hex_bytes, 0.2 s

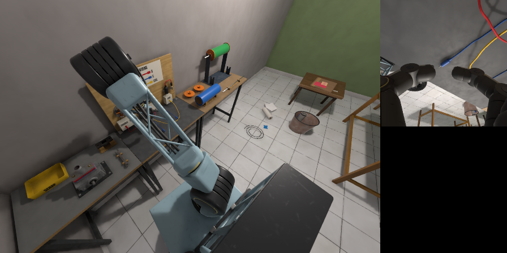R -293 721 669, 21 98 5, 1 -6 100, 24, tips 0 -25 158, 30 125 157, 0 23 160, -30 125 157. Base. Camera 830, 0 75 66, 100 0 0

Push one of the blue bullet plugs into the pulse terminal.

74684584A8D67E2A99D74800800800800800800800800800800800800800800800
